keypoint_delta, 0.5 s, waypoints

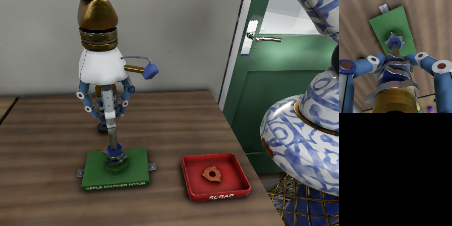R -112 288 363, -1 100 -1, -68 -1 -73, 37, tips 0 -27 146, 23 13 146, -24 14 146. Base. Camera 478, 3 61 79, 100 -6 0

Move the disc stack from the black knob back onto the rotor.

R500546500492499487509500512t500516494i479489490m521488490 B500500500
